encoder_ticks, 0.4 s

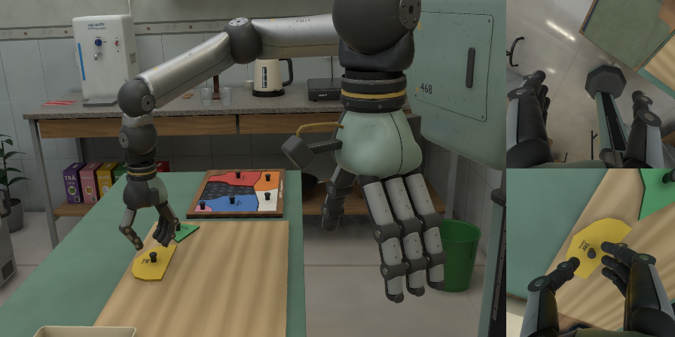R joints 90 35 -110 68 -71 7 -77, 627 -312 66, 1 -1 -100, -94 -35 0, 33, tips 0 -26 145, 23 24 147, 0 24 147, -23 24 147. L joints 148 53 -132 126 -78 29 -108, 422 297 315, 0 0 -100, 14 -99 0, 126, tips 0 76 145, 23 -74 147, 0 -74 147, -23 -74 147. Torso joints 738. Base. Camera 650 734 570, -23 -92 -33, -97 26 -4
3075,2450,791,2817,1241,2129,1170,33,0,-26,145,23,24,147,0,24,147,-23,24,147,3728,2650,542,3480,1164,2381,815,126,0,76,145,23,-74,147,0,-74,147,-23,-74,147,738,0,0,2048

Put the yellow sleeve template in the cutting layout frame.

3074,2452,791,2817,1242,2129,1168,33,0,-26,145,23,24,147,0,24,147,-23,24,147,3728,2651,542,3480,1164,2381,815,126,0,76,145,23,-74,147,0,-74,147,-23,-74,147,738,0,0,2048
